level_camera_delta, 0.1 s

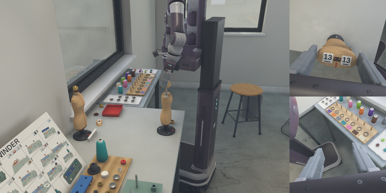R 282 413 2146, -53 65 -54, -70 2 71, 60. L 94 461 1214, -26 97 6, 22 0 98, 85. Base. Camera 756, -1 41 91, 100 3 0

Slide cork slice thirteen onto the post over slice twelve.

R500500500500500500500 L500516501500500500490 B500500500
